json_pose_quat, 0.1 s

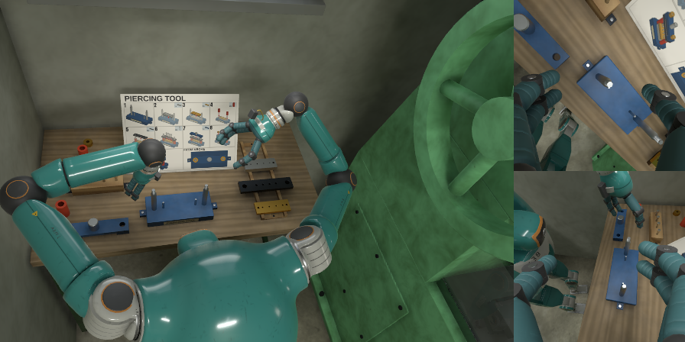R 372 -153 366, -9 83 -54, 100 7 -6, 89, tips 0 -56 146, 12 50 147, -12 50 147. L 432 85 216, 32 4 -95, 59 -79 17, 89, tips 0 56 146, 12 -50 147, -12 -50 147. Base. Camera -297 208 1216, 52 -37 -77, -38 -91 18
{"right": {"position": [0.372, -0.153, 0.366], "rotation": [0.366, -0.608, -0.634, -0.308], "gripper": 0.089, "thumb": [0.000, -0.056, 0.146], "index": [0.012, 0.050, 0.147], "middle": [-0.012, 0.050, 0.147]}, "left": {"position": [0.432, 0.085, 0.216], "rotation": [0.034, 0.932, 0.321, 0.162], "gripper": 0.089, "thumb": [0.000, 0.056, 0.146], "index": [0.012, -0.050, 0.147], "middle": [-0.012, -0.050, 0.147]}, "base": [0.000, 0.000, 0.000]}

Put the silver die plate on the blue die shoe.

{"right": {"position": [0.394, -0.186, 0.327], "rotation": [0.331, -0.632, -0.643, -0.279], "gripper": 0.079, "thumb": [0.000, -0.049, 0.146], "index": [0.012, 0.046, 0.147], "middle": [-0.012, 0.046, 0.147]}, "left": {"position": [0.473, 0.088, 0.220], "rotation": [0.058, 0.907, 0.387, 0.154], "gripper": 0.073, "thumb": [0.000, 0.049, 0.146], "index": [0.012, -0.040, 0.147], "middle": [-0.012, -0.040, 0.147]}}
